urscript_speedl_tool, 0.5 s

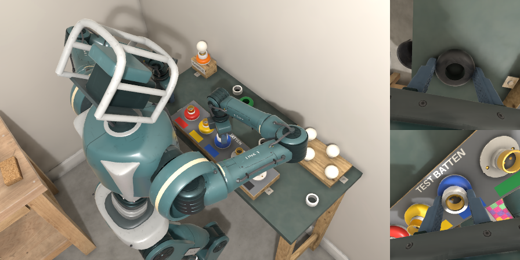R -22 1123 774, 0 100 -1, 24 -1 -97, 39. L -252 1181 1044, 0 100 0, 64 0 -77, 62. Base. Camera 1195, -9 81 58, 99 11 0

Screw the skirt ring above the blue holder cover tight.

speedl(in_tool([-0.001, 0.002, 0.000, 0.00, 0.00, 2.20]), a=5) # right
rq_move(184) # right
speedl(in_tool([0.000, 0.000, 0.000, 0.00, 0.00, 0.00]), a=5) # left
rq_move(129) # left
set_base([0.000, 0.000, 0.000])
